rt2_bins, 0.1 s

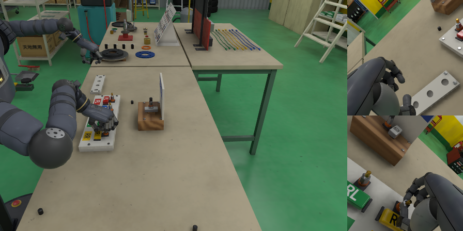R 445 -86 41, 6 -1 -100, 99 -10 6, 3, tips 18 34 106, 19 58 109, 6 45 63, -10 43 56, -22 42 51. L 401 419 123, 5 -1 -100, -96 26 -5, 14, tips 17 -27 106, 18 -67 108, 7 -44 74, -10 -40 66, -21 -39 60. Base. Camera 478 -925 621, 22 82 -52, 97 -24 3

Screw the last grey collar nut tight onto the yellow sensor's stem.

0 128 128 128 128 128 130 251 128 125 129 128 132 130 128 128 128 128 128 128 128 128 128 128 128 128 128 128 128 219 128 128 128 128 128 128 128 128 128 128 128 128 128 128 128 128 128 128
